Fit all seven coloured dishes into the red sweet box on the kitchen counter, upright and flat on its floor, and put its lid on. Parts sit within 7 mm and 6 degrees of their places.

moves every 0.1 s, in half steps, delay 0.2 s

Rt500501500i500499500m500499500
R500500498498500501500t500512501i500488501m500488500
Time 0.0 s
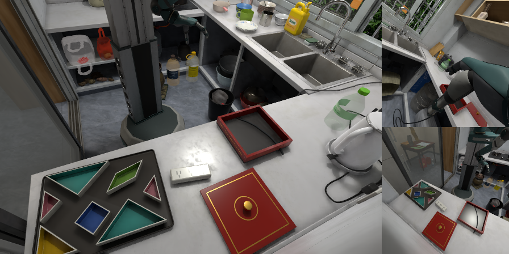C549 R513618508546588491584454473096t515488623i521606624m504606625e525522500

R502502492495498505500t500511501i500487501
R504506483487496511500t500514501i500487501m500488500
R505508472479494519500t500513500i500488500m500488500
R507512458468490527500t500513500i500489500m500488500
R506516446462486534500t500512500i500490500m500488500
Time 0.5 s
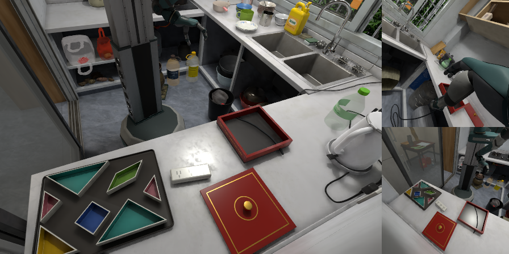C549 R514619505540590485587457478076t515501624i521591626m504593625e525520499

R505518439459482539500t500512500i500489500m500488500
R502520435460478543500t500510500i500488500m500488500
R497520433464476544500t500509500i500488500m500488500
R492520434466474545500t500509500i500488500m500488500
R490520433470472546500t500510500i500494500m500495500
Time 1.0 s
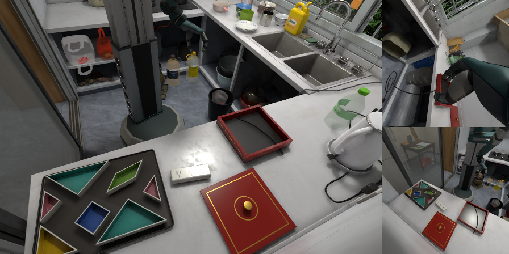C549 R514624489514589457599486504040t515519624i521573626m504574625e522506488

R488522433472470544500t500508500i500495500m500494500
R484522432474466545500t500504500
R480522433478464546500t500502499i500496499m500498499
R477522436482462545500t501510497i500492497m500496498
R475522438487460544500t500501500i500500499m500499500
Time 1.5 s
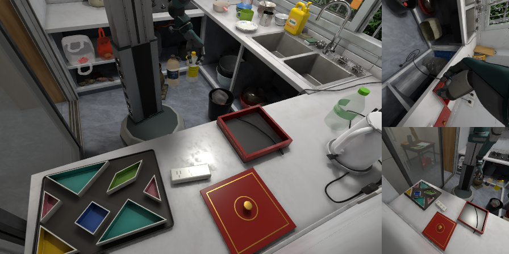C549 R510630470496576435590531530019t515530625i521564626m504564626e515497477

R475522438489458543500i500502501
R472522439493454542500
R470522441496452540500
R470520441501452537500
R469520443503450536500
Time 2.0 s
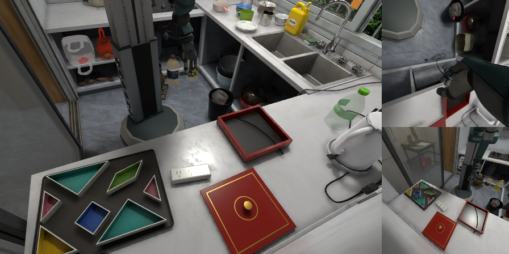C549 R503636453496566425552565555016t515531624i521563626m504563625e506494466

R469522445508448533500
R466522446511448530500
R466520446514448526500
R471518451515452520500
R477514461515460514500
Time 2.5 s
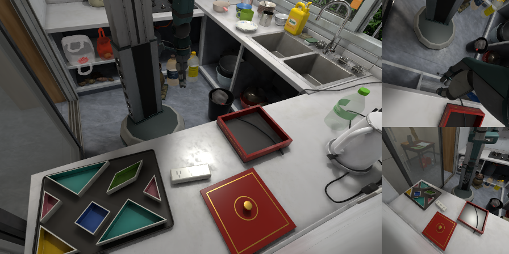C549 R496642439511571431500570572017t515531624i521563626m504563625e495496456

R484510473510472509500
R490506483507482506500
R494504490503490503500
hold
R500500500500500500500
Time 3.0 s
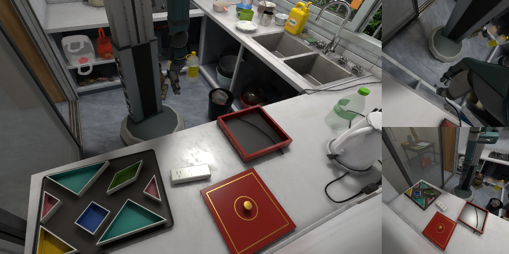C549 R491645431522580444472561574017t515531624i521563626m504563625e487498450

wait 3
R500498500
Re500498502
hold
Re500500502
Re500500502
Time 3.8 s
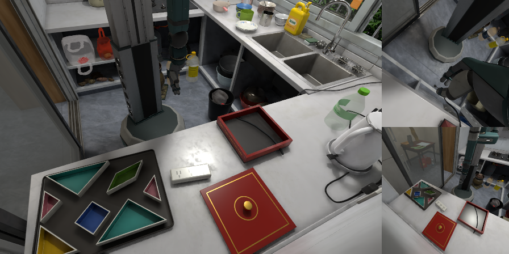C549 R491645431522580444471560574017t515531624i521563626m504563625e486498450

Re499500504
Re499500504
Re499500504
Re499500506
R500500500e497500505
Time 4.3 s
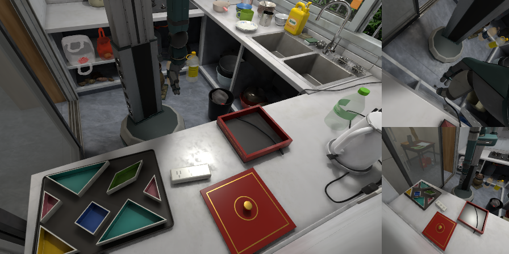C549 R491645431522580444471560574017t515531624i521563626m504563625e486499450

Re496500507
Re496500507
Re496502509
Re493500511
Re493502513
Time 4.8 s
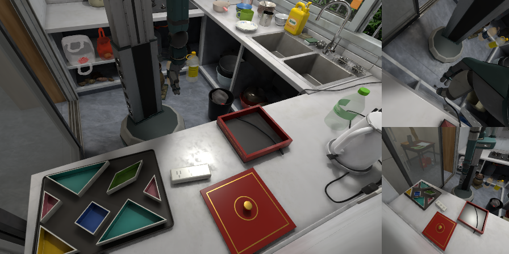C549 R491645431522580444471560574017t515531624i521563626m504563625e485499452

R500498500e493502513
Re493502513
Re493504513
Re492504515
Re492504516
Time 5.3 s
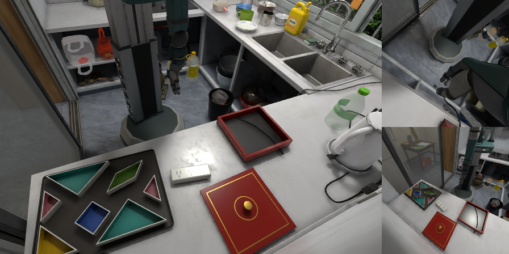C549 R491645431522580444471560574017t515531624i521563626m504563625e483499456

Re490506516
Re489506518
Re489506520
Re489508520
Re489508520
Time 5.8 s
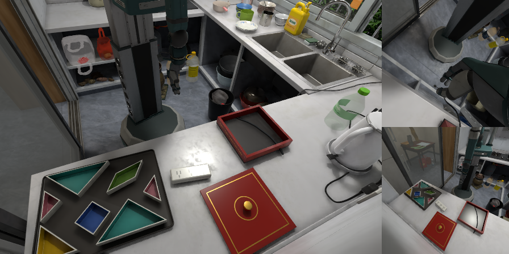C549 R491645431522580444471560574017t515531624i521563626m504563625e481500459

Re489508520
Re489508520
Re489510520
Re488510522
Re486512523
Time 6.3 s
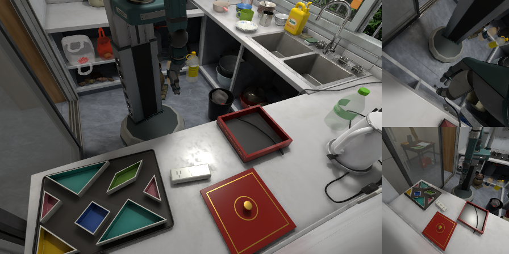C549 R491645431522580444471560574017t515531624i521563626m504563625e477502466

Re486512523
Re486512523
R500502500e486514523
Re485516525
Re485516527
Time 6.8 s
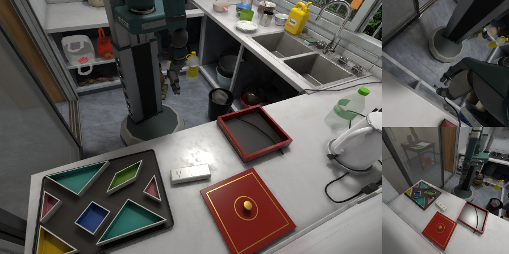C549 R491645431522580444471560574017t515531624i521563626m504563625e474505471

Re485516525
Re488514522
Re489512518
Re492512515
Re493510513
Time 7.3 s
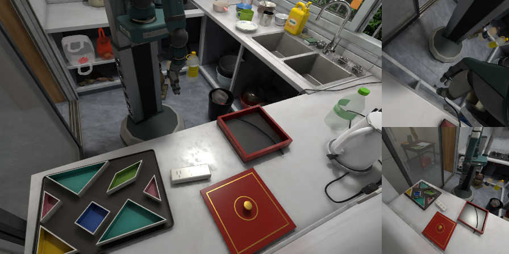C549 R491645431522580444471560574017t515531624i521563626m504563625e470509478

R500502500e493510511
Re496508509
hold
Re497506505
hold
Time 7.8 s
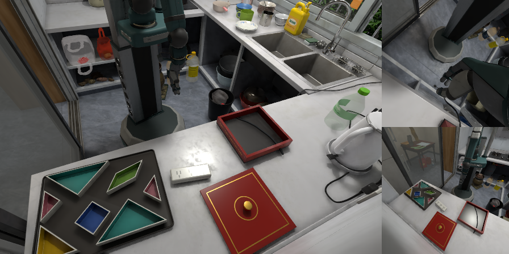C549 R491645431522580444471560574017t515531624i521563626m504563625e468511481

hold
hold
hold
B501500499
B505500493
B511500482
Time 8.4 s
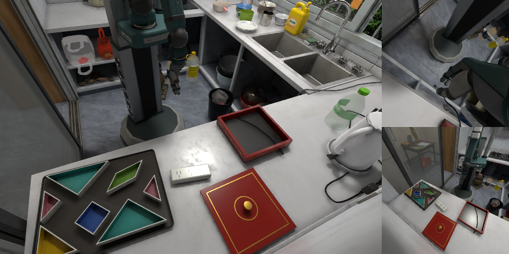C549 R491645431522580444471560574017t515531624i521563626m504563625e467512482

B518499470
R499502498 B525499459
R499502498 B532499451
B537498443
B542498434
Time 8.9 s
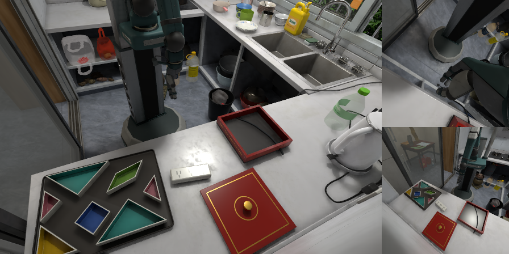C549 R486645419516580442479560577017t515531624i521563626m504563625e467512469

R499500498 B546497429
B548497425
B549496423
R498500501 B550496421
B550496423
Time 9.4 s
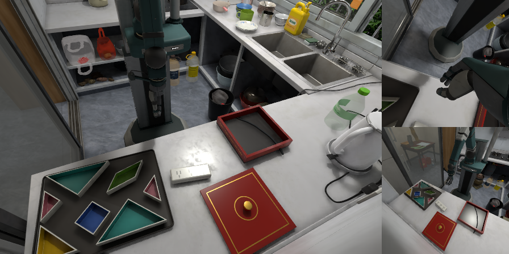C549 R467645388501580440499560580017t515531624i521563626m504563625e461512442

B549497426
B546497430
B542497434
B538497441
B532498451
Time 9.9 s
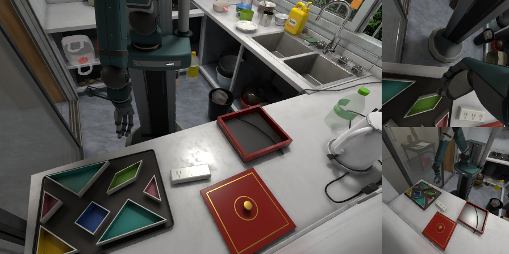C549 R440645365485580442520560577017t515531624i521563626m504563625e450512420

R502500500 B526499461
B519499470
B513499480
B506499491
R502498500
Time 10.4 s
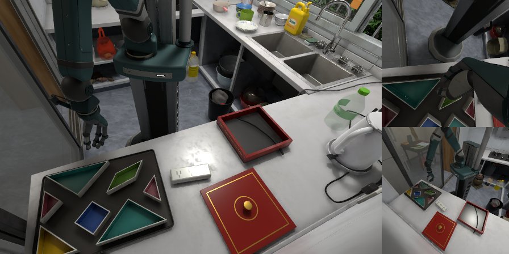C549 R419646353475580445533560573017t515531624i521563626m504563625e439512405

hold
hold
hold
hold
hold
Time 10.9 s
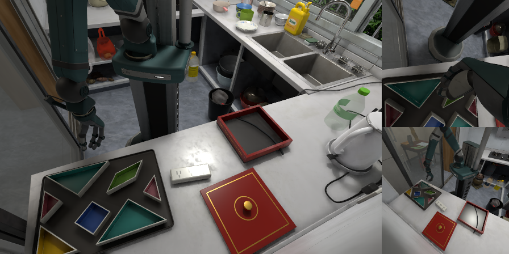C549 R418645352474580445534560572017t515531624i521563626m504563625e438512404

R499500489
R494500476
R490500452
R485500430
R480500402
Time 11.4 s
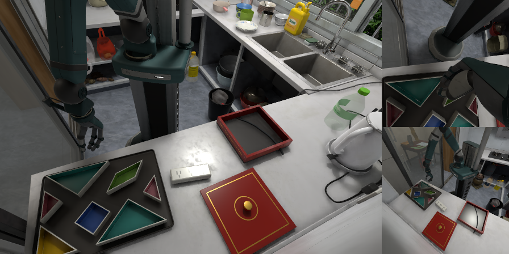C549 R417645349474580446534560572017t515531624i521563626m504563625e438513403

R476502382
R475508374
R475518374
R475536374
R474554376
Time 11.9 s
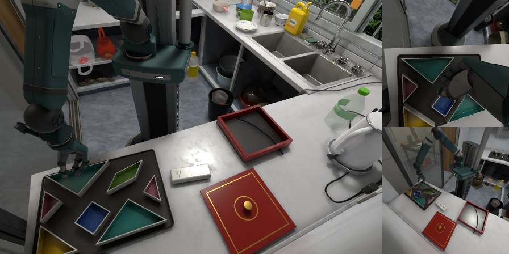C549 R411647319474580446534560573017t515531624i521563626m504563625e434529385

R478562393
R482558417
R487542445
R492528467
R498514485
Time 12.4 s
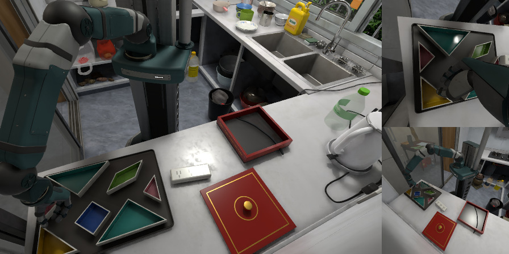C549 R405660291474580447535559573017t515531624i521563626m504563625e431558370

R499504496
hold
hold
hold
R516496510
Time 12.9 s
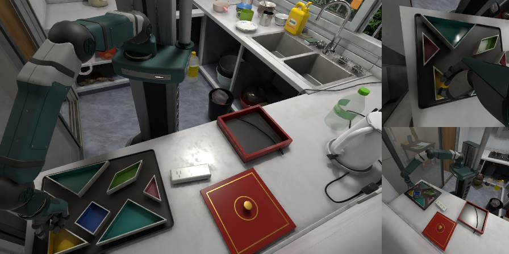C549 R404663288474580446534560572017t515531624i521563626m504563625e431561369

R535492524
R567494546500502500500
R593500565
R607502573
R604502570
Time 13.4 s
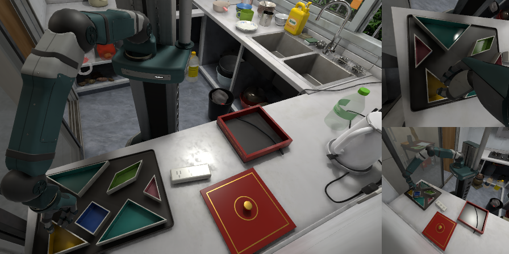C549 R415662295474579445535561571017t515531624i521563626m504563625e437549372

R577502553
R547500533
R521500516
hold
hold
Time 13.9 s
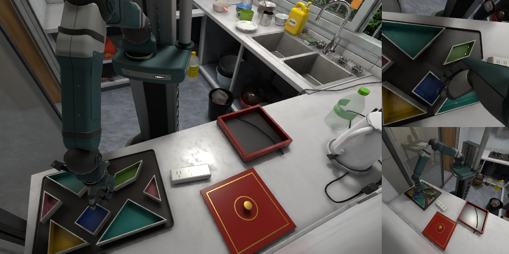C549 R435662309474579445535561571017t515531624i521563626m504563625e446539376

hold
hold
R500508500500498500500
R500518498
R499528498
R498534500
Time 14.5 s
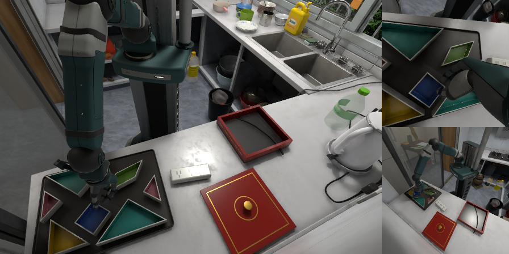C549 R435663309474580445535560572017t515531624i521563626m504563625e446539376

R498534500
R500534500
R500530500
R500524500
R500516500
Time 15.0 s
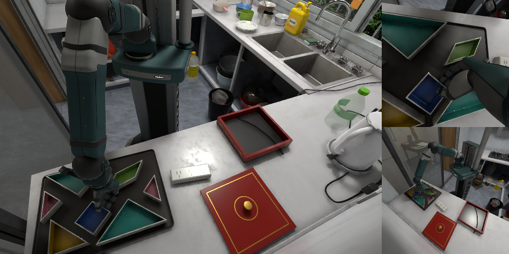C549 R435672309474580445534560572017t515531624i521563626m504563625e446545373

R500512500
R500508500
R500506500
R500506500
Rm500503501
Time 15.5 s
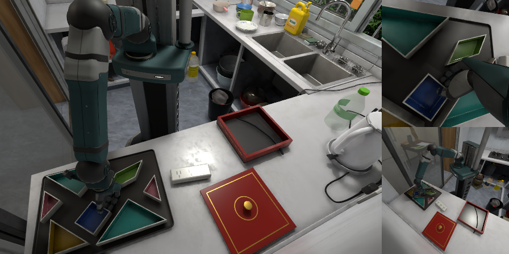C549 R435676309474580445534560572016t515531624i521563626m504562625e446549372

hold
R498504500500500500500m500504501
Rt500505500i500494500m500498501
R500502500m500497501
R500500500t500505500i500493500m500497501
Rt500505500i500493499m500495500
Rt500501499i500497499m500499499
Rt500506498i500496498m500499499
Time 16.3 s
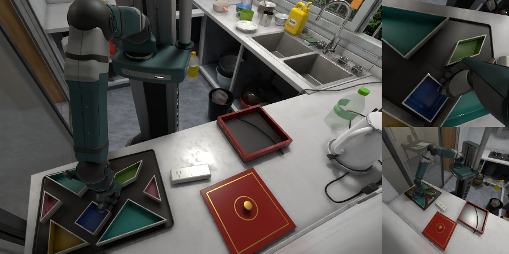C549 R435676309474580446534560572008t515535625i521558626m504558626e446549371

Rt501507497
Ri499496499m500499500
R504498501t500506499m500498500
R510498502t500504499i499495498m500498499
R515500504
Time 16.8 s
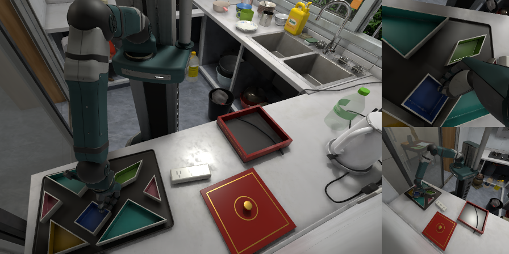C549 R435676309474580446534560572004t516537624i521556626m504557625e446549371

R519500505
R519498507
R513498505
R507500504
hold
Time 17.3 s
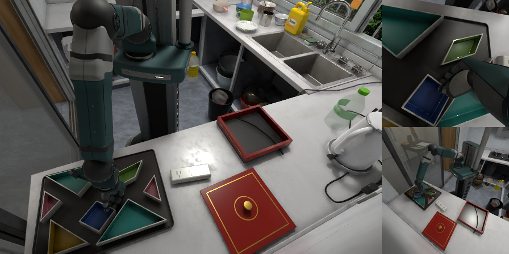C549 R439676310474580446534560572003t515537624i521555625m504556625e448548372

hold
R500498500
hold
hold
Rt500502500i500499500m500499500
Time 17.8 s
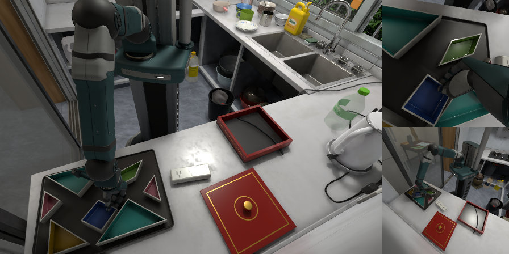C549 R440676311474580446534560572003t515537624i521555625m504556625e449548372

Rt499500500i500499500m500500501
Rt500498500i500502500m500502500
Rt500496500i500504500m500504500
Rm500504499
Ri500503500
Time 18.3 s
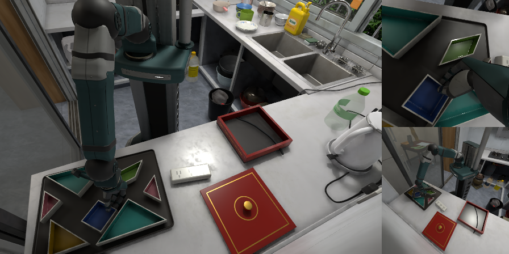C549 R440676311474580446534560572007t515534624i521556625m504558625e449548372

Ri500503500m500502500
Ri500503500
Rt500499500
Rm500501501
Rm500502501
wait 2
R500474500m500502500
R500448500
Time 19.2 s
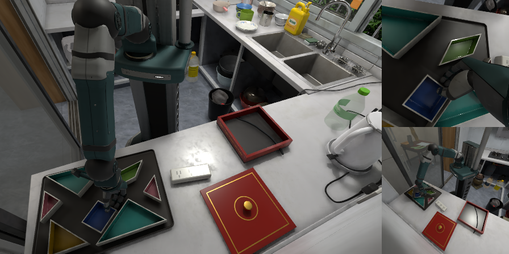C549 R440676311474580446534560572015t515532624i521562625m504561625e449547372

R498434500
R489440493i500501500
R443464463t500499500m500499500
R398490432
R383502426
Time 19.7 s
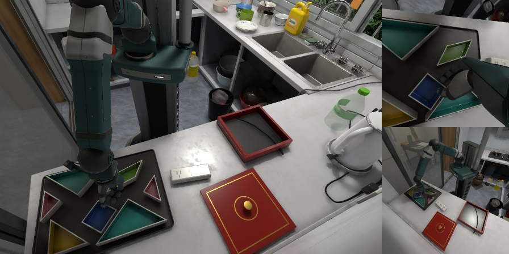C549 R438663309474580445534560572016t515532624i521562625m504563625e446540376

R397502436500498500500
R429500455
R456502472
R479502486
R493500496
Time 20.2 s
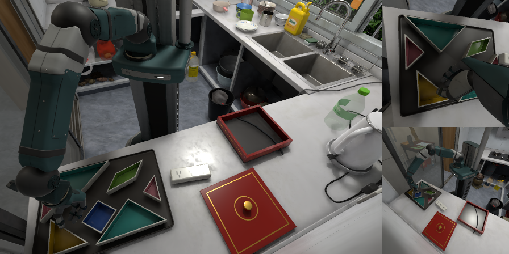C549 R413663293475580446534560573017t515531624i521563625m504562625e434554371

hold
hold
hold
R502500500500498500500
hold
R502508500
